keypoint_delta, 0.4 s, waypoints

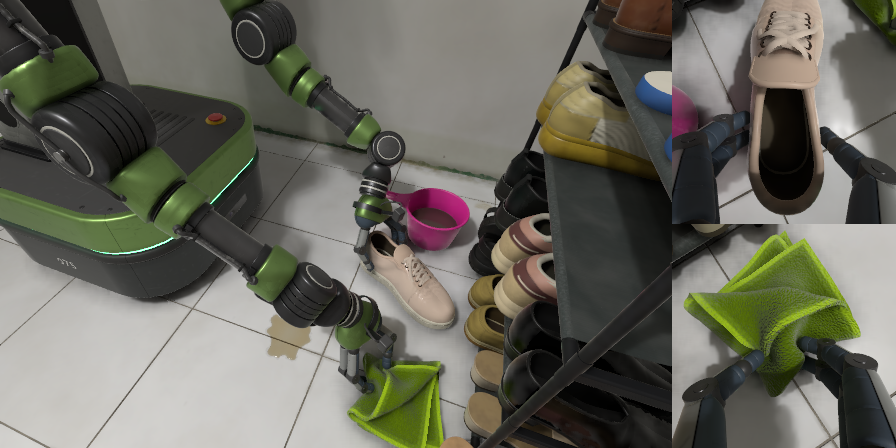R 83 648 279, 30 89 -35, -75 0 -66, 37, tips 0 -31 145, 12 25 147, -12 22 147. L 122 622 538, 28 89 -35, -78 0 -62, 69, tips 0 44 145, 12 -43 147, -12 -41 146. Camera 673, 1 70 72, 100 -2 0

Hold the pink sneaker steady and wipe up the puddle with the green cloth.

R499502500488501491510500510t500507500i500491500m500492500 L500500500541500533459500467t500467492i500527495m500525495
